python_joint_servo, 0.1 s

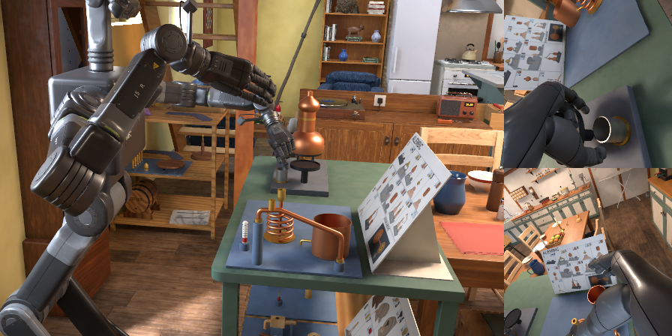R joints 56 72 -8 124 93 -73 86, 389 -235 446, 22 83 -52, 96 -27 -1, 96, tips 15 -12 123, 21 106 124, 4 106 125, -13 107 122, -28 104 102. L joints 53 72 -55 89 106 -56 -72, 486 393 90, 29 9 -95, -33 94 -1, 35, tips 15 -12 125, 15 -81 126, 6 -44 71, -10 -41 63, -21 -40 56. Torso joints 365. Base. Camera 463 -1359 609, -5 95 -30, 100 6 3
right.servo_j([0.980, 1.254, -0.138, 2.172, 1.624, -1.275, 1.504])
right.gripper.move(0.096)
right.move_thumb(0.015, -0.012, 0.123)
right.move_index(0.021, 0.106, 0.124)
right.move_middle(0.004, 0.106, 0.125)
right.move_ring(-0.013, 0.107, 0.122)
right.move_little(-0.028, 0.104, 0.102)
left.servo_j([0.918, 1.258, -0.966, 1.551, 1.857, -0.983, -1.256])
left.gripper.move(0.035)
left.move_thumb(0.015, -0.012, 0.125)
left.move_index(0.015, -0.081, 0.126)
left.move_middle(0.006, -0.044, 0.071)
left.move_ring(-0.010, -0.041, 0.063)
left.move_little(-0.021, -0.040, 0.056)
torso.move(0.365)
base.move(0.000, 0.000, 0.000)

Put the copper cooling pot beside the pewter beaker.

left.servo_j([0.958, 1.266, -0.945, 1.564, 1.855, -1.035, -1.222])
left.gripper.move(0.036)
left.move_middle(0.006, -0.044, 0.073)
left.move_ring(-0.010, -0.041, 0.065)
left.move_little(-0.021, -0.040, 0.058)
